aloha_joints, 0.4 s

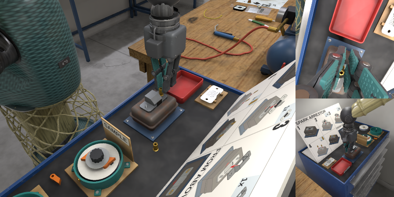R joints 157 6 19 101 -16 -58 123, 708 -106 90, 2 -1 -100, 99 -16 2, 9. Torso joints 484. Camera 894 -517 438, -38 64 -67, 88 46 -5
[2.742, 0.105, 0.329, 1.769, -0.271, -1.021, 2.145, 0.08, 0.484]

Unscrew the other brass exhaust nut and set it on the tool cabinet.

[2.735, 0.127, 0.348, 1.769, -0.290, -1.035, 2.074, 0.22, 0.484]
